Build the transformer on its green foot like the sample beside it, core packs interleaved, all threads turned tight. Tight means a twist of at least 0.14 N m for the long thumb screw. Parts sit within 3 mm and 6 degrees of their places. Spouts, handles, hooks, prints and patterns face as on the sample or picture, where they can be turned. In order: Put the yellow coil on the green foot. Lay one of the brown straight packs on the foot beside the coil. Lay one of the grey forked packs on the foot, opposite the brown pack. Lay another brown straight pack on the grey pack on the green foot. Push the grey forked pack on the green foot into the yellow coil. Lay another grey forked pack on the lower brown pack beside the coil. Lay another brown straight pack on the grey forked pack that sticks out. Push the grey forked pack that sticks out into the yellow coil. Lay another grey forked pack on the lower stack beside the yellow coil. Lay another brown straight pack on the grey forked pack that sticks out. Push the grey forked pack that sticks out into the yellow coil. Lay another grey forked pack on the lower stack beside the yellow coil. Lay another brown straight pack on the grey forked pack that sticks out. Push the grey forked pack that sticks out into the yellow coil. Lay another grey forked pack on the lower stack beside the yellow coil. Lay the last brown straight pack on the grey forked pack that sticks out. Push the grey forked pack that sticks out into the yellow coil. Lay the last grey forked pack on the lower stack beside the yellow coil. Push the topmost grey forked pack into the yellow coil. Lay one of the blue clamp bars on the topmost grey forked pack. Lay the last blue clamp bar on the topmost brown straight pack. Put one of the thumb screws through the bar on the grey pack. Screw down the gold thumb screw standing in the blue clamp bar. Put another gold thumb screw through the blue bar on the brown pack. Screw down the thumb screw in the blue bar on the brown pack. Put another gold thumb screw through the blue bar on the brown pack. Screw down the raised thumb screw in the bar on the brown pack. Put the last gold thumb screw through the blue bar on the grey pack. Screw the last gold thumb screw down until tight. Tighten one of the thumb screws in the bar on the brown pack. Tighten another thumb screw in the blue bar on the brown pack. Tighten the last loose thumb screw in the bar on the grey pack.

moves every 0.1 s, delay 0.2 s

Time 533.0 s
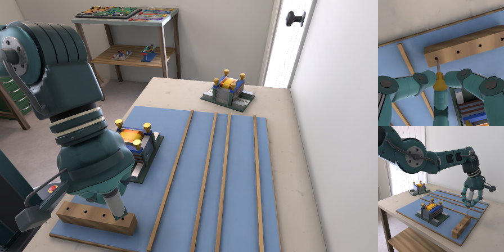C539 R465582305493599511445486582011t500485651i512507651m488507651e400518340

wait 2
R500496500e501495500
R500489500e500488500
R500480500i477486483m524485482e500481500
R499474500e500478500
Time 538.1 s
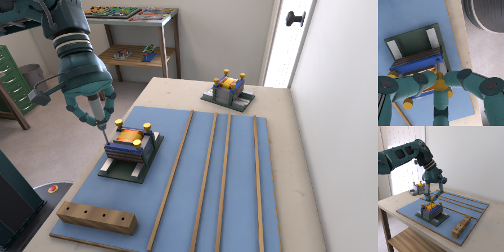C539 R448575349495600506448492585011t500485651i511507651m488507651e376521366

R500503500i476484482m524482481
Ri476484482m524482481
Ri476484482m524482481
Ri476484482m524482481
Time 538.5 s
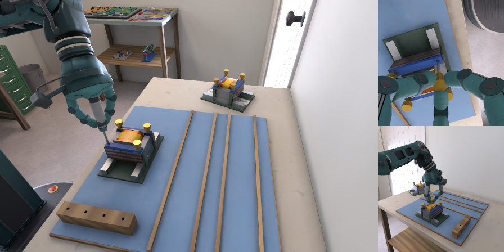C539 R448577349495600506448492585011t500485651i511507651m488507651e376521366

Ri476483482m524482481
Ri476483482m524482481
R500502500500496499500i476483482m524482481
R500504500500492499500i476483482m524482481
R500505500500490500500i476483482m524482481
R500505499500489500500i476483482m524482481
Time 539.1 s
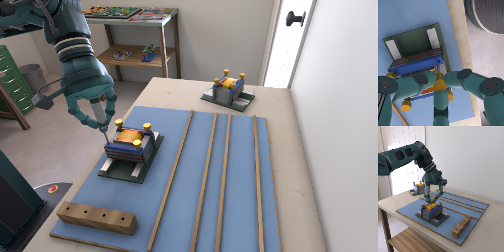C539 R448577350495600506445492583011t500485651i511507651m488507651e375521366

R500507500500488500500i476483482m524482481
R500507500500488500500i476483482m524482481
R500504500500492500500i476483482m524482481
Ri476483482m524482481
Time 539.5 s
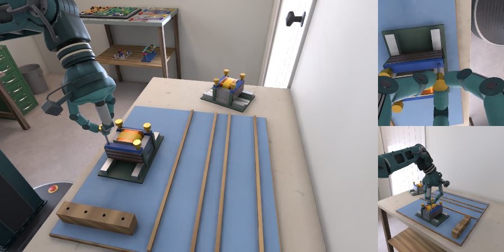C539 R448580349494600505432492573011t500485651i511507651m488507651e374522365

R500500500i476483482m524482481
Ri477483482m524482481
R500500500500499500500i477483482m523482481
R500503500500493500500i477483482m523482481
R500507500500487500500i476483482m524482481
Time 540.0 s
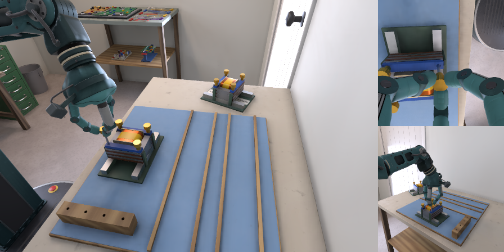C539 R448581349494600505429492570011t500485651i512507651m488507651e373522365

R500510500500484500500i476483482m524482481
R500510500500483500500i476483482m524482481
R500509500500484500500i476483482m524482481
R500507500500486500500i477483482m523482481
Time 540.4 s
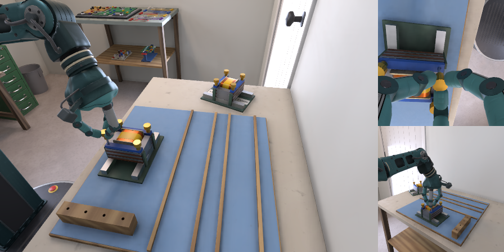C539 R448583349493600504419492558011t500485651i511507651m488507651e372523365

R500506500500490500500i477483482m523482481
R500506500500494499500i477483482m523482481
R500505500500497499500i477483482m524482481
R500503500i477483482m524481481
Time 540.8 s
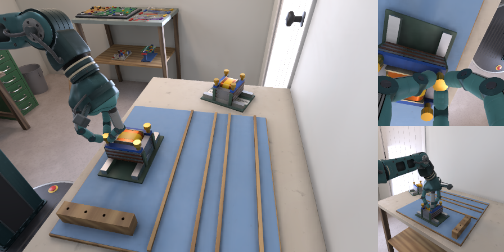C539 R448586349492600502409492541011t500485651i512507651m488507651e371523364

Ri476483481m524481481
Rt500520488i476483481m524481480
Ri476483481m524481480
Ri476483481m524481480
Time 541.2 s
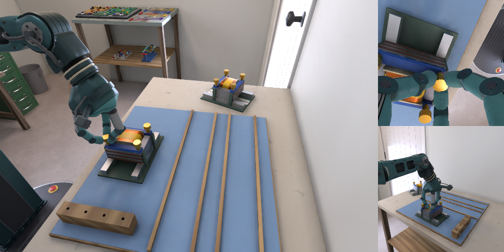C539 R448587349493600502408493539011t500485651i512507651m488507651e371523364

R501501500501503501500i476482481m524481480
R501501499502521503500i476482481m524481480
R501501498504542505500i476482481m524481480
R501501499504556503500i476482481m525481480
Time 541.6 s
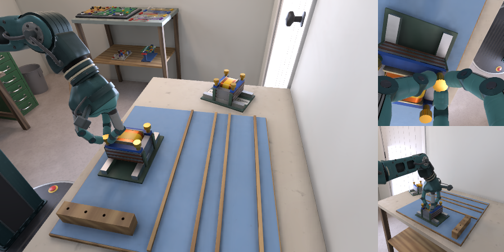C539 R448587349492600503410491542011t500485651i512507651m488507651e371523364

R500501499502561501500i475482480m525481479
R500501499500563500500i475482480m525480479
R500501499500563501500t500521488i475482479m526480478
R500500499500563501500i474482479m526480478
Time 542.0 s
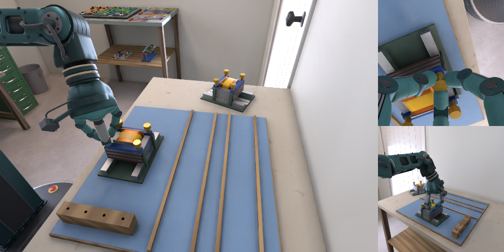C539 R448587349496599514466486593011t500485651i512507651m488507651e378519364

R500500500500563501500i474482479m526480478
R500500500500564500500i474482479m526480478
R500500500500563500500t500520488i474482479m526480478
R500500500501563500500i474482479m526480478
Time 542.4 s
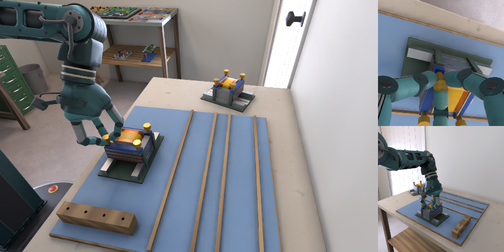C539 R448587349508599512551486585011t500485651i512507651m488507651e387513364

R500500500501563500500t500521488i474482479m526480478
R500500500501563500500i474481479m526480478
R500500500501563500500i474481479m526480478
R500500500501563500500i474481479m526480478
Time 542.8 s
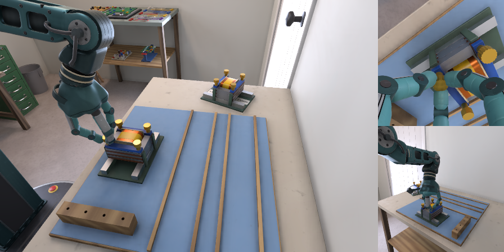C539 R448588350515599501598485514011t500485651i512507651m488507651e394507361

R501500500501563500500i474481479m526480478
R501500500501564499500i474481479m526480478
R501500500501563499500i474482479m526480478
R501500500501563499500t500520489i474482479m526480478
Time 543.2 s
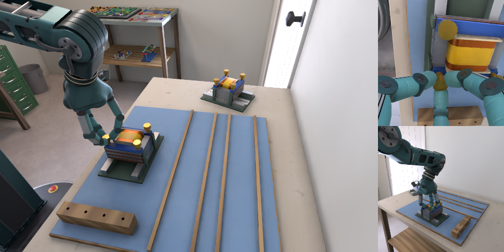C539 R448588349510599489572486433011t500485651i511507651m488507651e394506357

R501500500501563499500t500521488i474482479m526480478
R501500500500564498500i474482479m526480478
R501500500500564498500i475482479m526480478
R501500500500563499500i475482479m526480478
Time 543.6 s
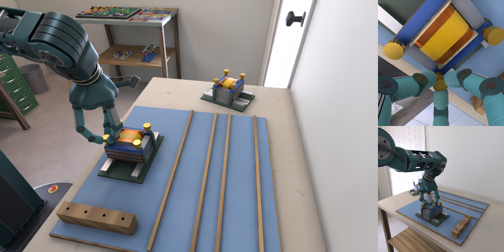C539 R448588349498599486493486401011t500485651i511507651m488507651e386513356

R501500499500562499500i475482479m526480478
R501500499500562499500i475482479m526480478
R501500499499559499500t500518490i478484483m523483482
R501500500499545499500t500508496i490493494m510492494
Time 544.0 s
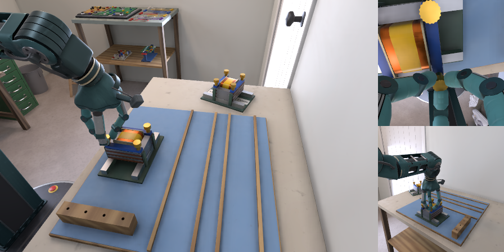C539 R448588349488599492418486444011t500485651i511507651m488507651e378519359

R501500500500528499500t500499500i500500501m500500501
R501500500500513500500i501500500m499500500
R501500500500505500500t500498500i501501500m499501500
Rt500498500i501501499m499501499
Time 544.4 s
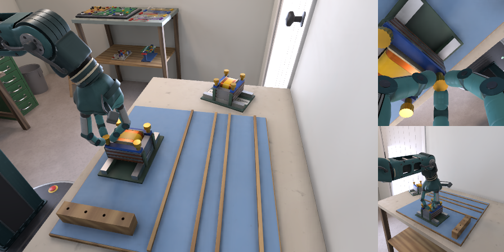C539 R448587349487599500401487496014t500484651i513507652m486508652e374521361

Rt500498500i501501499
R500500500500499500500t500499500
R500500501500495500500t500496500i506503500m495503499
R500500501500488501500t500496501i506503501m495503500
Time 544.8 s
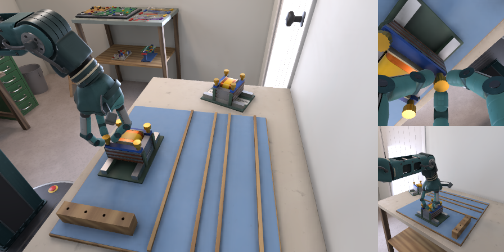C539 R448588349487599500401486498018t500482651i514508651m485509652e374521362

R500499501500471501500t500495501
R500498501500454501500i503502501
R500499501500443500500m499501501
R500499500501439500500t500500501i500500501
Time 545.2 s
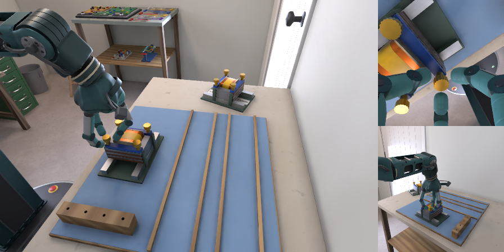C539 R448587350486599495406485470029t500477652i520511652m480511652e375521361

R499500500501437500500t500501500i498499500m501500500
R500500500500437500500t500508497i490494495m510494496
R499500500500437500500t500502500i498499500m502499500
R500499500500437500500t500505498i493496497m506496497
